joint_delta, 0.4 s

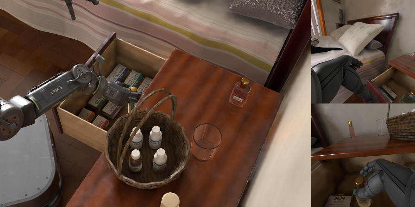R joints 10 3 -41 67 -52 -49 146, 535 -61 128, 64 38 -67, 51 -86 0, 40, tips 13 13 105, 20 65 105, 5 66 105, -8 34 53, -18 33 49. L joints -22 23 -1 118 27 -31 52, 440 205 272, 41 -64 -65, -88 -46 -10, 81, tips 13 10 103, 18 -89 104, 3 -89 105, -11 -90 102, -24 -88 86. Torso joints 619. Camera 332 -808 1214, 20 52 -83, 96 -29 5

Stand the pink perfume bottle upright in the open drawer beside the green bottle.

R469544511743600376339504t500497500i500503500m500503500r500500501l500500500 L500500500499500500500500
